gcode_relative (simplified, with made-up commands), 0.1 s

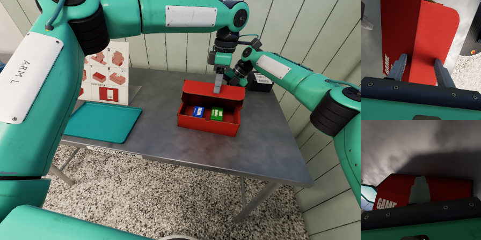R 781 -49 72, -13 47 -87, -11 -88 -46, 0. L 634 -16 205, -8 1 -100, -100 4 8, 55. Base. Head 12 44. Camera 137 17 498, 70 15 -70, 21 -98 0

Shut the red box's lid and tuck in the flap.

T1 G91 G1 X-4.0 Y0.8 Z-0.6
T2 G91 G1 X-2.8 Y0.7 Z-4.3 A-0.1 B-0.7 C0.0 S55.1
